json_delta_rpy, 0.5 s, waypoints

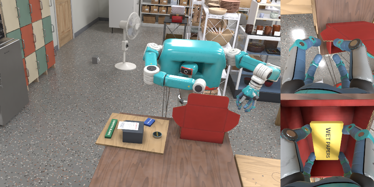R 457 9 100, 0 0 -100, -66 76 0, 76, tips 0 -46 123, 43 0 123, 0 44 123, -45 0 123. L 552 235 252, -1 -26 -97, 65 -73 18, 38, tips 0 26 123, 26 0 123, 0 -26 123, -26 0 123. Base. Camera 1861 -228 940, -89 -6 -45, -9 100 4

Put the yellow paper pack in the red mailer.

{"right": {"position": {"x": -0.2, "y": -0.1, "z": -78.4}, "rotation": {"roll": 0.1, "pitch": 0.0, "yaw": -0.4}, "grip": 0.49, "thumb": {"thumb_x": 0.0, "thumb_y": 10.6, "thumb_z": -1.0}, "index": {"index_x": -16.5, "index_y": 0.0, "index_z": -2.9}, "middle": {"middle_x": 0.0, "middle_y": -17.4, "middle_z": -3.0}, "ring": {"ring_x": 15.7, "ring_y": 0.0, "ring_z": -1.9}}, "left": {"position": {"x": 0.5, "y": -0.8, "z": 0.2}, "rotation": {"roll": 0.2, "pitch": -0.3, "yaw": 0.1}, "index": {"index_x": 0.7, "index_y": 0.0, "index_z": 0.4}, "middle": {"middle_x": 0.0, "middle_y": -0.6, "middle_z": 0.4}, "ring": {"ring_x": -0.5, "ring_y": 0.0, "ring_z": 0.5}}, "base": {"forward": -0.8, "left": 0.0, "turn_left": 0.1}}
